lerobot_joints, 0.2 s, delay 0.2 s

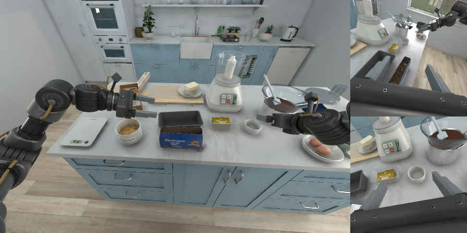R joints 83 69 -74 129 -65 -41 -43, 574 -384 209, 82 0 -57, 0 -100 0, 105. L joints 56 42 -31 116 -61 8 -102, 531 113 277, 24 -92 -32, -97 -26 0, 82. Torso joints 777. Camera 134 5 581, 75 4 -66, 6 -100 0
{"right_j1.pos": 83.5, "right_j2.pos": 68.7, "right_j3.pos": -73.8, "right_j4.pos": 128.6, "right_j5.pos": -65.3, "right_j6.pos": -41.0, "right_j7.pos": -42.9, "right_grip.pos": 95, "left_j1.pos": 56.4, "left_j2.pos": 42.4, "left_j3.pos": -30.7, "left_j4.pos": 115.8, "left_j5.pos": -61.4, "left_j6.pos": 8.4, "left_j7.pos": -101.6, "left_grip.pos": 75, "t1.pos": 777.1}

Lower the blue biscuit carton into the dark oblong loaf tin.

{"right_j1.pos": 83.5, "right_j2.pos": 68.8, "right_j3.pos": -73.8, "right_j4.pos": 128.6, "right_j5.pos": -65.3, "right_j6.pos": -41.0, "right_j7.pos": -42.8, "right_grip.pos": 95, "left_j1.pos": 62.9, "left_j2.pos": 35.0, "left_j3.pos": -44.0, "left_j4.pos": 99.1, "left_j5.pos": -69.7, "left_j6.pos": 10.9, "left_j7.pos": -118.6, "left_grip.pos": 75, "t1.pos": 777.1}
